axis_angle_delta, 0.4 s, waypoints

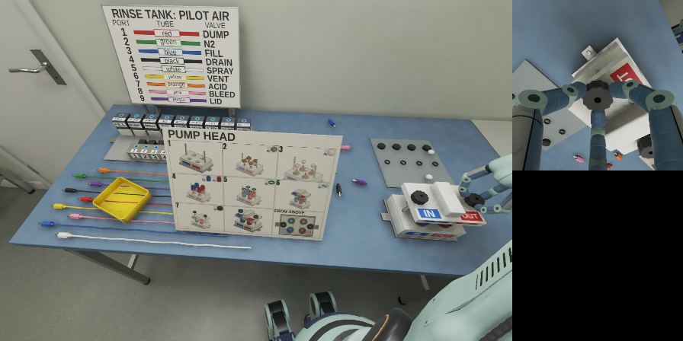R 215 -394 138, 0 0 -100, -12 99 0, 30, tips 0 -23 147, 20 11 146, -19 12 147. Base. Head -10 53. Camera 48 197 610, 59 -11 -80, -17 -98 0

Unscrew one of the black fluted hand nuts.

position: 0.0 0.0 0.1; rotation: 0.00 0.01 1.00 0.7; gripper: 3.9; thumb: 0.0 -0.5 0.0; index: 0.4 0.3 0.0; middle: -0.5 0.3 0.1
base: 0.0 0.0 0.0
